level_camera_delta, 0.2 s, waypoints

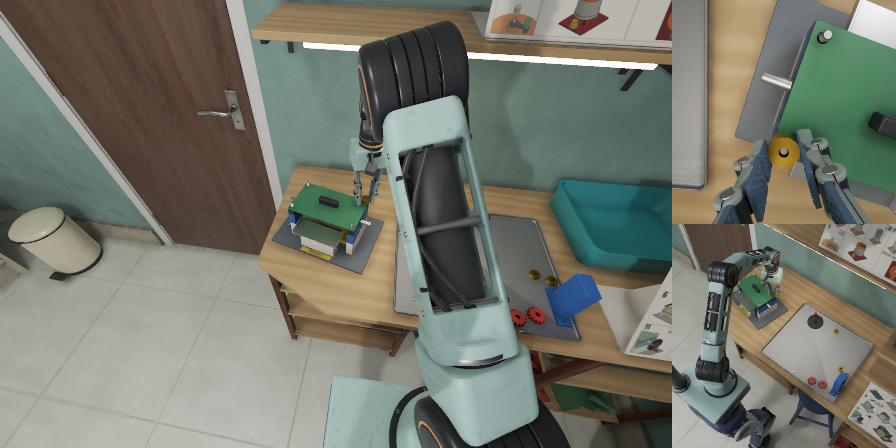R 86 579 586, 0 100 0, -98 -1 -18, 27. Base. Camera 737, 0 77 64, 100 0 0

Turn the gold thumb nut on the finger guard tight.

R500502499499449500515 B500500500
